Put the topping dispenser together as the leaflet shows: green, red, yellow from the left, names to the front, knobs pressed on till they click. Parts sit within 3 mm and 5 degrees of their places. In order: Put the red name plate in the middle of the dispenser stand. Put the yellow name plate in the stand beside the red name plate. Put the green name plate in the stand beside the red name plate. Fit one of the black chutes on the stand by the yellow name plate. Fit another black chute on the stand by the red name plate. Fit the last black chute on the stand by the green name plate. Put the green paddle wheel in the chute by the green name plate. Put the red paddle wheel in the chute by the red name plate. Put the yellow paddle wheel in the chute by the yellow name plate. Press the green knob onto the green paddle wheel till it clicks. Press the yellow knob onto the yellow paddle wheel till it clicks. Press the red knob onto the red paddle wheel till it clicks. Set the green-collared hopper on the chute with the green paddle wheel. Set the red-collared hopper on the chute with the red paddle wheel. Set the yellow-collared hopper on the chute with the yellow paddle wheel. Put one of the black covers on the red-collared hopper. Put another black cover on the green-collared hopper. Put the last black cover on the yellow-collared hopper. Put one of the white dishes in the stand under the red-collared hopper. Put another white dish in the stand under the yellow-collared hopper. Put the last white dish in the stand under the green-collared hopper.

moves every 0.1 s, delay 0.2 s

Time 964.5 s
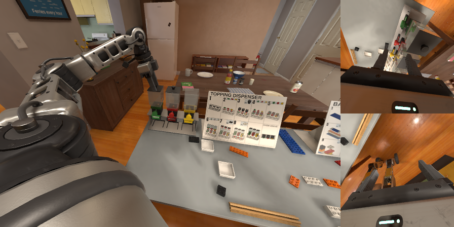C538 R586583224500600500570500429110e605529154 L482563381526597504511492599048e419533332 E545538

L502512471501518504500
L502513472502518504500
L501513473502518505500
L501514474501517505500
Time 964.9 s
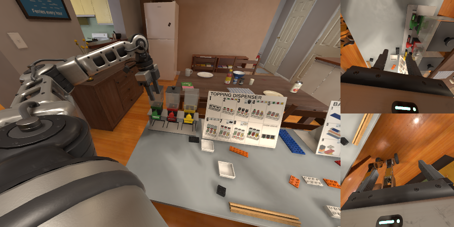C538 R586583224500600500570500429110e605529154 L483568369521598501538491592048e415532328 E545538

L501514474501517504500
L501514474502518504500
L500514475502518504500
L500516476501518504500
